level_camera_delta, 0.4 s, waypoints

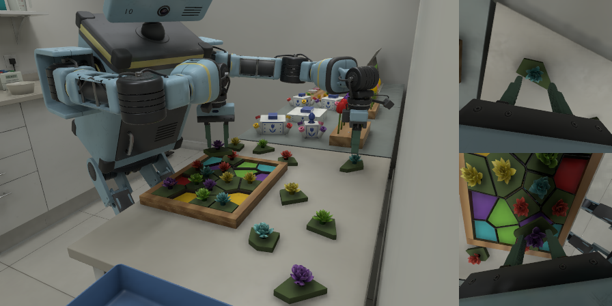R -50 330 975, 0 100 -1, -100 0 3, 41. L 379 358 980, -1 100 0, -30 0 -95, 53. Base. Camera 432, -1 35 94, 100 4 0

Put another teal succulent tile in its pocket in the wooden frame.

R500500501500500500498 L500503500500500499500
